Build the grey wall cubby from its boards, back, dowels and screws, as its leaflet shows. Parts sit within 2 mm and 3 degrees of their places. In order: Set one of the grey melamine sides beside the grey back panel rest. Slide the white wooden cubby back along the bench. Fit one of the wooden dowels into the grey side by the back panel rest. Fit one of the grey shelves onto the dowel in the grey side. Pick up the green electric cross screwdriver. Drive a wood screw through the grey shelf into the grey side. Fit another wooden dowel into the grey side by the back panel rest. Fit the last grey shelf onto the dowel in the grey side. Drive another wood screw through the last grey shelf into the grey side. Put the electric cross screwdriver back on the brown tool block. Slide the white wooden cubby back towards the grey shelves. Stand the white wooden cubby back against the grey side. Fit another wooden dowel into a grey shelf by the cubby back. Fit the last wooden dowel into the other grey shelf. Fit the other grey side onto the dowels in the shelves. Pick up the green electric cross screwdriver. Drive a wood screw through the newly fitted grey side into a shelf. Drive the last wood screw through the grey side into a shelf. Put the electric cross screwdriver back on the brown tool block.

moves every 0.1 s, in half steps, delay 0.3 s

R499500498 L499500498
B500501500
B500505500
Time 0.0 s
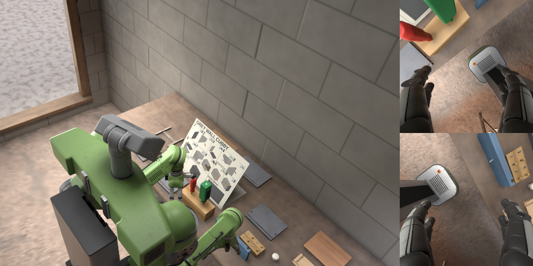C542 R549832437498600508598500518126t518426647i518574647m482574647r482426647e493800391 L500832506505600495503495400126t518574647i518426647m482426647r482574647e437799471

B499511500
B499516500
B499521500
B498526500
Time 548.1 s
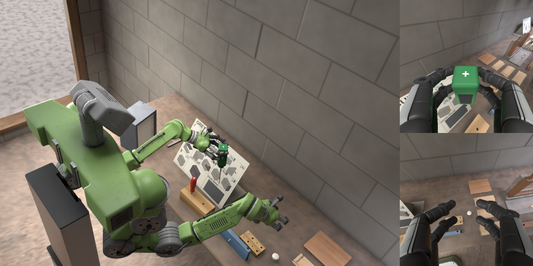C542 R600787451560571537552500415037t518473647i518526647m482527647r482474647e495777414 L549784537590544499499500400035t519524646i518473646m482474646r482525646e432782498

L442474569499482502500
Re502498501 L442476569500476500500e489504509
R497498497 L444476568501470498500e490510505
L445478566501466498500e490506499
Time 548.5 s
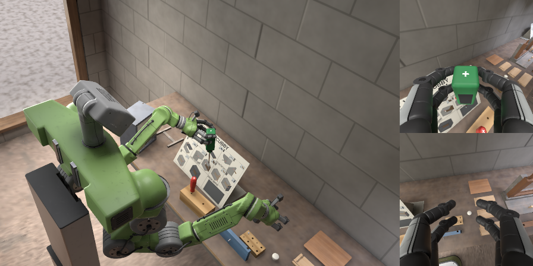C542 R600787451560571537552500415037t518473647i518526647m482527647r482474647e495777415 L535777555590543505507498400035t519524646i518473646m482474646r482525646e429782501

L446478565502462501500e490500496
L448476563503458500500e492498493
L452480559503456500500e494500492
L470486535503472500500e497500495
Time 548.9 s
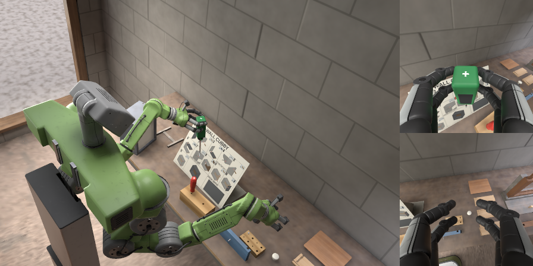C542 R600787451560571537552500415037t518473647i518526647m482527647r482474647e495778415 L523773570587543524527498404035t519524646i518473646m482474646r482525646e426783502

L488494511e500500497
Le500500500
L497498497502498501500
hold
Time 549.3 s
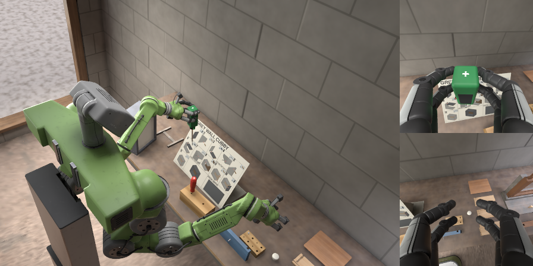C542 R600787451560571537552500415037t518473647i518526647m482527647r482474647e495778415 L514769583578542546551499414035t519524646i518473646m482474646r482525646e425783501

hold
hold
hold
L498498499
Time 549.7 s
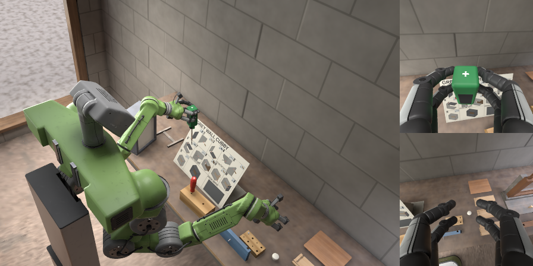C542 R600787451560571537552500415037t518473647i518526647m482527647r482474647e495778415 L514769583577542548552500415035t519524646i518473646m482474646r482525646e425783501

R498498496 L500500497
hold
hold
hold
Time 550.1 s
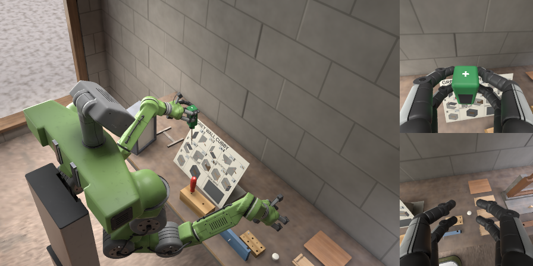C542 R600787451560571537552500415037t518473647i518526647m482527647r482474647e495778415 L514769583577542548553500415035t519524646i518473646m482474646r482525646e425783501

B500503500
B500511500
B501523500
L489498506498500499500 B501534500
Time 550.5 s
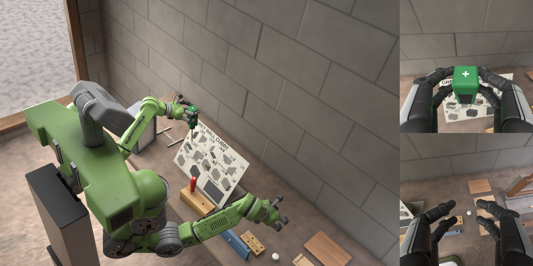C542 R600787451560571537552500415037t518473647i518526647m482527647r482474647e495778414 L514770583577542548552500415035t519524646i518473646m482474646r482525646e425783501

B501544500
B502551500
B502556499
B502558499
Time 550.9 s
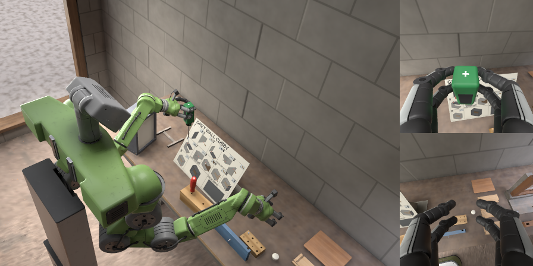C542 R594787458560571537552500415037t518473647i518526647m482527647r482474647e489778421 L508769590577543548553500415035t519524646i518473646m482474646r482525646e419783508

B502557500
B502553500
B501546500
L501496493 B501538500
